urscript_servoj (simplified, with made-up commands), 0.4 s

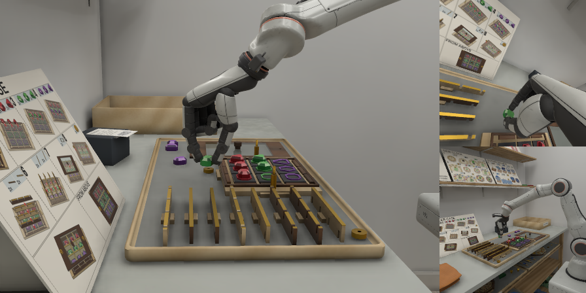R joints -6 15 98 -43 42 40, 719 16 89, 3 -1 -100, 91 -41 3, 8, tips 21 45 177, 22 86 178, 9 63 94, -14 58 84, -30 58 76. Torso joints 373. Base. Camera 765 954 332, -7 -97 -23, -100 7 2
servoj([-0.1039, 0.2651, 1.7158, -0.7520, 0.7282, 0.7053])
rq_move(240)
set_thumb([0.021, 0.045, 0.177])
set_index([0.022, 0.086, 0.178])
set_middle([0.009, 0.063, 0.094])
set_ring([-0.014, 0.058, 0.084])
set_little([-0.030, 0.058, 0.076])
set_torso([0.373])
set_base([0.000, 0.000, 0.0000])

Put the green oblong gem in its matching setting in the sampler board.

servoj([0.0132, -0.0173, 2.0563, -0.2528, 0.5108, 0.0476])
rq_move(255)
set_thumb([0.022, 0.051, 0.176])
set_index([0.023, 0.081, 0.177])
set_little([-0.030, 0.057, 0.077])
set_base([0.000, 0.000, -0.0001])
